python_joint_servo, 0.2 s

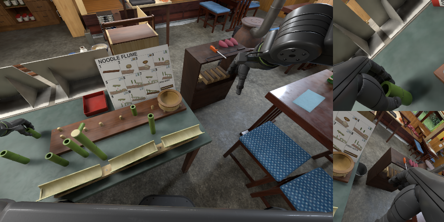R joints 137 59 -122 128 79 -68 69, 467 -207 351, 0 0 -100, 100 0 0, 81, tips 13 -10 103, 18 89 104, 3 90 105, -11 90 102, -24 88 86. L joints 53 74 -93 42 138 -23 -33, 431 708 33, 0 0 -100, -91 -42 0, 21, tips 13 -19 105, 18 -52 106, 3 -52 106, -10 -46 102, -23 -74 91. Torso joints 769. Base. Camera 127 3 629, 60 2 -80, 3 -100 0
right.servo_j([2.385, 1.034, -2.132, 2.232, 1.377, -1.192, 1.212])
right.gripper.move(0.081)
right.move_thumb(0.013, -0.010, 0.103)
right.move_index(0.018, 0.089, 0.104)
right.move_middle(0.003, 0.090, 0.105)
right.move_ring(-0.011, 0.090, 0.102)
right.move_little(-0.024, 0.088, 0.086)
left.servo_j([0.921, 1.294, -1.625, 0.733, 2.404, -0.393, -0.575])
left.gripper.move(0.021)
left.move_thumb(0.013, -0.019, 0.105)
left.move_index(0.018, -0.052, 0.106)
left.move_middle(0.003, -0.052, 0.106)
left.move_ring(-0.010, -0.046, 0.102)
left.move_little(-0.023, -0.074, 0.091)
torso.move(0.769)
base.move(0.000, 0.000, 0.000)

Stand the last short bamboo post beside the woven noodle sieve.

left.servo_j([0.929, 1.300, -1.631, 0.742, 2.395, -0.393, -0.565])
left.gripper.move(0.005)
left.move_thumb(0.013, -0.030, 0.103)
left.move_index(0.018, -0.047, 0.104)
left.move_middle(0.003, -0.046, 0.104)
left.move_little(-0.023, -0.072, 0.091)
